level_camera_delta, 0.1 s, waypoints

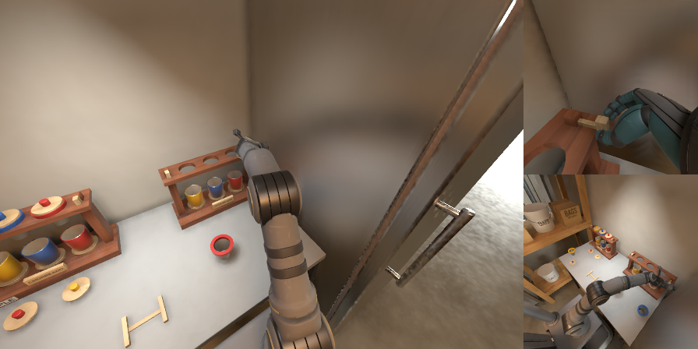R -29 458 736, -36 68 63, 87 1 49, 28, tips 13 19 104, 20 59 106, 6 60 105. Base. Camera 710, 0 62 78, 100 0 0

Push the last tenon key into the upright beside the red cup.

R500465500504497496501t500500500i501501500m500500500 B500499500
